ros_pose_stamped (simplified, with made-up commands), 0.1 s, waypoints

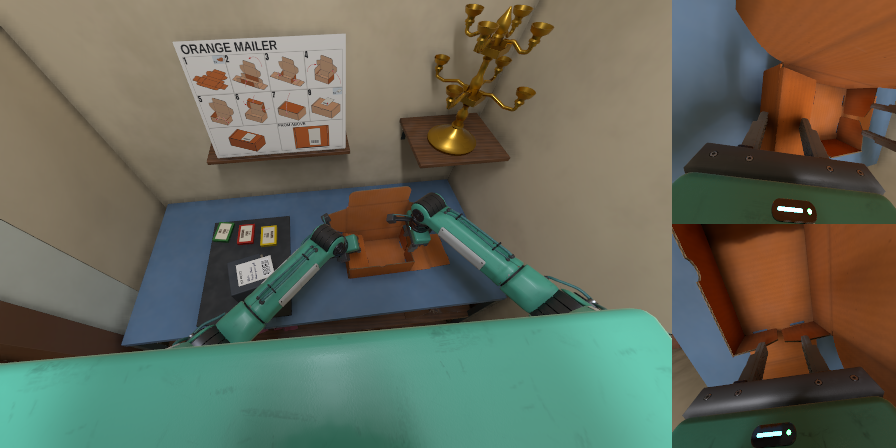R 546 -298 942, 7 0 -100, 100 3 7, 50. L 527 -90 933, 28 -38 -88, 0 -92 39, 47. Base. Head -5 56. Camera 124 -6 1703, 56 -5 -83, -8 -100 0
right_pose: {position: {x: 0.5457, y: -0.2983, z: 0.9418}, orientation: {x: 0.697, y: 0.716, z: 0.025, w: 0.026}}
right_gripper: {position: 0.0504}
left_pose: {position: {x: 0.5274, y: -0.0896, z: 0.9333}, orientation: {x: 0.970, y: 0.026, z: 0.138, w: 0.198}}
left_gripper: {position: 0.0471}
base: {forward: 0.0000, left: 0.0000, turn_left: 0.000}
head: {pan: -0.083, tilt: 0.971}

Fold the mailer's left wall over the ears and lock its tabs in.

right_pose: {position: {x: 0.5455, y: -0.2991, z: 0.9355}, orientation: {x: 0.698, y: 0.715, z: 0.029, w: 0.029}}
right_gripper: {position: 0.0502}
left_pose: {position: {x: 0.5340, y: -0.0872, z: 0.9149}, orientation: {x: 0.977, y: 0.026, z: 0.199, w: 0.073}}
left_gripper: {position: 0.0387}
base: {forward: 0.0006, left: -0.0006, turn_left: -0.001}
head: {pan: -0.084, tilt: 0.971}
